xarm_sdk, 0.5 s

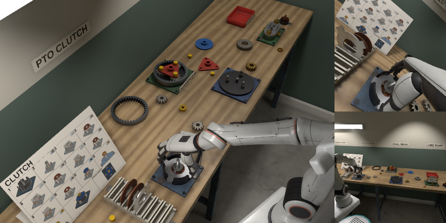R 472 228 55, 0 1 -100, 94 33 1, 130, tips 21 -11 177, 34 140 178, 9 140 178, -15 60 80, -31 60 72. Base. Camera -159 778 1275, 53 -42 -73, -62 -78 0
arm.set_servo_cartesian([472.4, 227.5, 54.7, 179.6, -0.5, 109.2])
arm.set_gripper_position(811)
arm.move_thumb(21.2, -11.1, 176.6)
arm.move_index(34.0, 140.2, 178.0)
arm.move_middle(9.1, 140.3, 177.8)
arm.move_ring(-14.5, 60.1, 79.8)
arm.move_little(-31.2, 59.7, 72.3)
base.move(0.0, 0.0, 0.0)

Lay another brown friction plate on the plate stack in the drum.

arm.set_servo_cartesian([472.9, 231.8, 113.9, 180.1, -6.6, 118.9])
arm.set_gripper_position(848)
arm.move_thumb(21.3, -14.1, 175.6)
arm.move_index(34.1, 147.0, 177.7)
arm.move_middle(9.1, 147.3, 177.8)
arm.move_ring(-14.4, 57.4, 91.0)
arm.move_little(-31.0, 57.4, 79.8)
base.move(0.0, -0.1, 0.0)
